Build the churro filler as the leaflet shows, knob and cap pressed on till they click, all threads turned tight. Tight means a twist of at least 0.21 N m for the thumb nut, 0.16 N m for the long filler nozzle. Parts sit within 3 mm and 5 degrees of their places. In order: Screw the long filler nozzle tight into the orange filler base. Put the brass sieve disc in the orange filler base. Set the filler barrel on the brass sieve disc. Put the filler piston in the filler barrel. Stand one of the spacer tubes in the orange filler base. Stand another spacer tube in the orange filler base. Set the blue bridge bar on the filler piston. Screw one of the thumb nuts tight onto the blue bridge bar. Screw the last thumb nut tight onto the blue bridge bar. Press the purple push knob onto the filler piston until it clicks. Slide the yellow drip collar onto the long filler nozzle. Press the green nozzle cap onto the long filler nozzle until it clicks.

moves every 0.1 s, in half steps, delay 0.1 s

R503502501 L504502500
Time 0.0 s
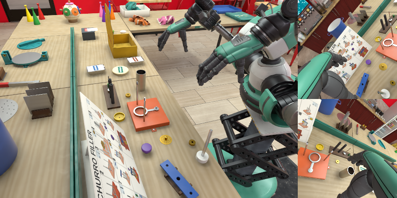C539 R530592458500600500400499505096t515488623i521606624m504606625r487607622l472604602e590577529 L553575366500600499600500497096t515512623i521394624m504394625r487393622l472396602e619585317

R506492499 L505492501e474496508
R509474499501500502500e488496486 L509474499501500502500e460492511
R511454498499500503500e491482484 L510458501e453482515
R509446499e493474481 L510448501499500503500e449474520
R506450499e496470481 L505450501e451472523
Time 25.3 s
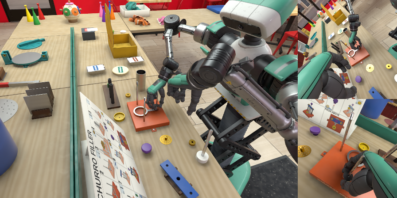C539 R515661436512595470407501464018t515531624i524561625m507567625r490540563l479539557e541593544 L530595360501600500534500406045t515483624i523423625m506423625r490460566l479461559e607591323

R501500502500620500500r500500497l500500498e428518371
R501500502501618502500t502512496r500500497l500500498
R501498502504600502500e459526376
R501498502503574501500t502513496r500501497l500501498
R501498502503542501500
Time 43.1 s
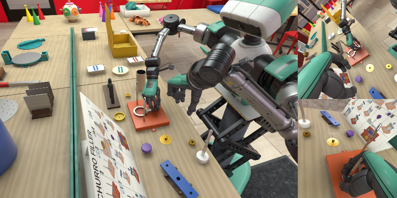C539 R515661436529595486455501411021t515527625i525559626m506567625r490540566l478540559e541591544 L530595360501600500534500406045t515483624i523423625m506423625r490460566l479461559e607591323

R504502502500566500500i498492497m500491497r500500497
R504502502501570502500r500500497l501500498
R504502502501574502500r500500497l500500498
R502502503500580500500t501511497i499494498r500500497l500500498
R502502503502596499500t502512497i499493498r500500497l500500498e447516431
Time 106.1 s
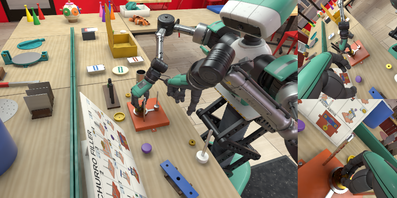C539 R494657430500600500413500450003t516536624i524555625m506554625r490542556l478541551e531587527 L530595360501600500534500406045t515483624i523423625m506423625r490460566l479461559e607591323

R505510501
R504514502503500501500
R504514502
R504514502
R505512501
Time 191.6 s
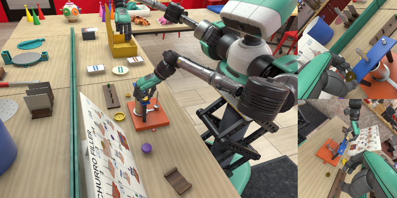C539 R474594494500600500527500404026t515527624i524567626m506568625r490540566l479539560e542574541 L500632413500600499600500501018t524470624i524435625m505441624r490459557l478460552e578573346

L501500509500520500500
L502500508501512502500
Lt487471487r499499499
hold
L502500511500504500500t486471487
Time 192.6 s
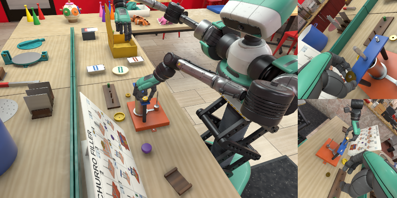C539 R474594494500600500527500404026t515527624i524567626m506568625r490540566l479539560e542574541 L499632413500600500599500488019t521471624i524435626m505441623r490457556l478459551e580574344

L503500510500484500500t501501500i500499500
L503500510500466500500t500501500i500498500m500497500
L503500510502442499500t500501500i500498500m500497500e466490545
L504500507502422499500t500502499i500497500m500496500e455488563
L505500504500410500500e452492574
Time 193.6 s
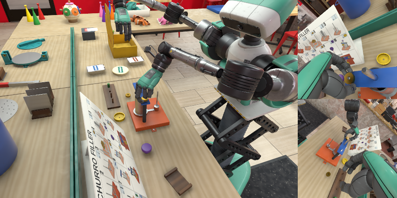C539 R474595495500600500527500404026t515527624i524567626m506568625r490540566l479539560e542574541 L499632414500600500571500570028t516477624i524436626m506432625r490460565l479461559e568570362

L504500500t501481495i498509497m500509497r500499498l500500498
L504500500500504500500t503471490i497514495m500514495r500500497
L504500500500522500500t503470489i497516494m499513495r500500497l501500497e504504491
L504500500500544500500i498517494m499514495r500500497
L504500500500560500500t501478493i499514495m500510496r500500497l501499498
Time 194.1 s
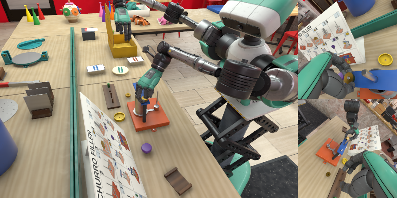C539 R474595495500600500527500404026t515527624i524567626m506568625r490540566l479539560e542574541 L499632415500600500572500569020t516472623i523437625m506436624r490460563l479461557e569570362

L504500500500566500500t499477492r500500497l500500498
L503500501500566500500t496474490i497516494m500509496r500500497l500500498
L504500502500562500500t493471488i497518493m500510496l500500498e517520462
L504500502501552502500t490471488m500509496r500499497l500499498
L504500500501544502500l500499498
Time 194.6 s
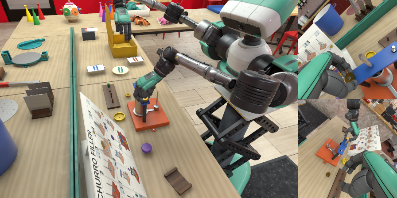C539 R474595495500600500527500404026t515527624i524567626m506568625r490540566l479539560e542574541 L499632414500600499597500522017t525471623i524438625m505438624r490460559l479460554e575571350

L504500500502538499500t487473489i496516494m501511495
L503500498499532498500t486475490i496514495m501513494r500499499l500499499
L504500495500524500500
L505500493500516500500t495475490r500499499l500499499
L504500491502510499500
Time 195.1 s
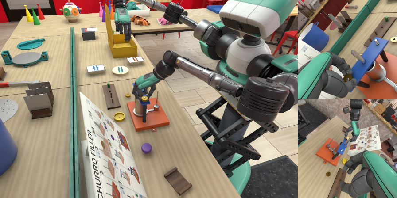C539 R474595495500600500527499404026t515527624i524567626m506568625r490540566l479539560e542574541 L499632416500600499600500491014t524468623i523441625m506437624r490458557l478459551e578574345

Lt496476491m499512495r500499500
Lt494487495i499508497m499508497r500500501l500501501
L508500493499498498500t492505502i500498500m500499500r500501506l501501503
Lt490515504i501491501m501494501l501502507
L505502493t489517504i501491501m501493501l500501504
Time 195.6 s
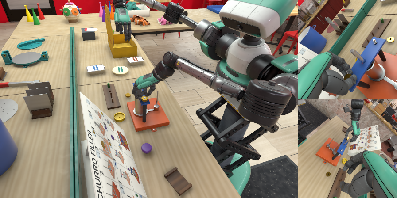C539 R474595495500600500527500404026t515527624i524567626m506568625r490540566l479539560e542574541 L499632415500600500599500486008t528461621i523439625m506437624r490458558l478459552e579575344

Lt487517503i501492500r500500502
L502502496500498500500t486509500i500497500r500500502l500500502
Lt495501500
Lt500497500i500501500m500501500r500500502
Lr500500502l500500501
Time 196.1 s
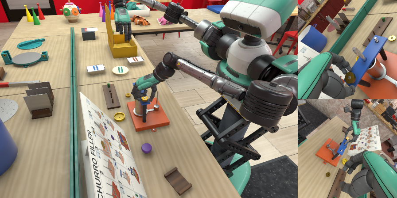C539 R474595494500600500527500404026t515527624i524567626m506568625r490540566l479539560e542574541 L499632414500600500599500487035t512479624i524430625m507430625r490459564l478460558e579575344

hold
R507506496500502500500t500494500i500506500m500505500 L504494500t501499500r500501501
R507516492500506500500t500491500i500509500m500508500 L505480497l501501501
R507534484500514500500 L510458490500506500500e505492497
R506556474500522500500m500503500 L518436476500516500500e521490484
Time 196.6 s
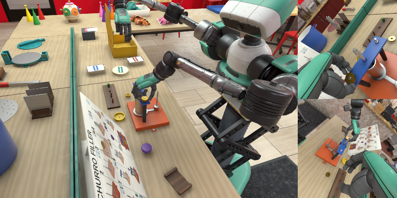C539 R474596494500600500525500403035t515522624i524572626m506572625r490540566l479539560e543575542 L499630414500600500599500487030t515476625i524431625m507431625r490460566l478460559e580574344

R507578464500532500500 L530424455500528500500e537496467
R508594454500538500500 L543424431500540500500e554510450
R510604448500542500500 L552434414500550500500e563522445
R509608447498542501500 L557444403502556499500
R507610452498540501500 L559452399501560497500
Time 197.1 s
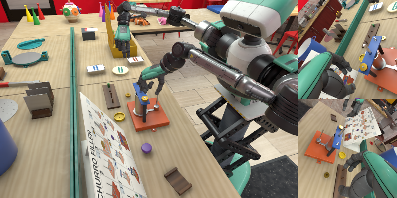C539 R474616484501600501497501400043t515518624i524576626m506575625r490540566l479539560e547582549 L507613401500600499592500461030t515476625i524431625m507431625r490460566l479461560e594572332

R508614458498536501500 L559458399499560498500
R507616464498530501500 L559462399499562498500
R506618471500526500500e473520477 L559462399501562497500
R506614478501520502500e471516473 L556464405501556497500e504508495
R505606485501514502500e465518467 L549470416500548500500
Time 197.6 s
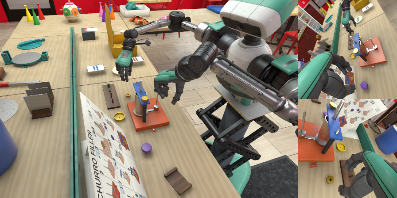C539 R475644473501600500468500405043t515518624i524576626m506575625r490540566l479539560e548588551 L521601375500600500559500419030t515476625i524431625m507431625r490460566l479461560e610580323

R505586493e469518470 L539476439500536500500
R504560500e469516470 L527486459501524497500
R504534502 L515494478498514497500
hold
hold
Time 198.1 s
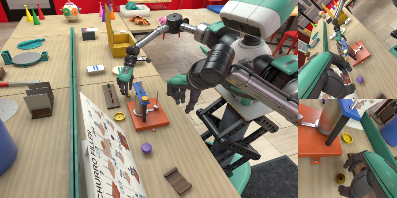C539 R475664471501600500462500407043t515518624i524576626m506575625r490540566l479539560e546592549 L529595360499600500534500406030t515476625i524431625m507431625r490460566l479461560e613581322

L505502501
hold
hold
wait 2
R504498502 L503502501
hold
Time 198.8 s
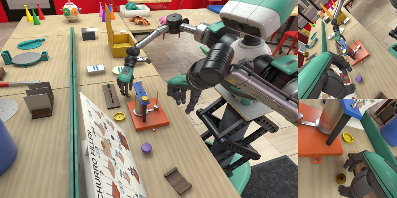C539 R475664471500600500462500407043t515518624i524576626m506575625r490540566l479539560e546592549 L530595360500600499533499406030t515476625i524431625m507431625r490460566l479461560e613581322

hold
R505502501500502500500 L504502502
hold
R504512502
R502524503t500503500i500496500m500497500
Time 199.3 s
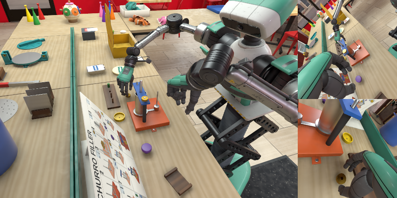C539 R475664471500600500461500408043t515518624i524576626m506575625r490540566l479539560e546592549 L529596360500600499533499406030t515476625i524431625m507431625r490460566l479461560e613581322

R504532502t501504500i499498500m500498500
R503528501t501509499i499496499m500496499r500500498l500500498
R505518501t500504500i500495500m500496500r499500500l501500500
Rt500503500m500495500r500500501
Rt500501500i500496500m500496500r500500501l500500501
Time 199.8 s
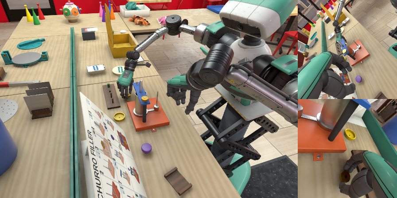C539 R475670471500600500461500408031t515525624i523571625m506571625r490540565l479539559e545594548 L529596360500600499533499406030t515476625i524431625m507431625r490460566l479461560e613581322

Rt500502500i500495500m500495500
R503500501t500503500i500495500m500495500
Ri500495500m500495500
Rt499500500i500499500m500499500
Rt500507499i499497499m500498499r500500499l500500499
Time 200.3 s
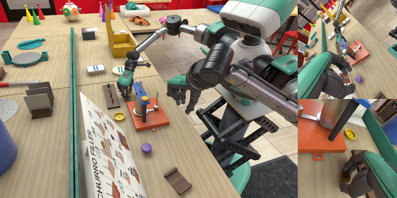C539 R475670471500600500461500408024t515525624i524565626m506565626r490540566l479539560e545594548 L530596360500600499533499406030t515476625i524431625m507431625r490460566l479461560e613581322

R505498501t501514497i499494498m500495498r500500497l501500497
R504488502t502517495i499492497m500493497
R504470502r500500497l501501497
R504442500t502517496i499490498m500491497r500500497l501500497
R507416496i498490498r500500497l500500498e487476485
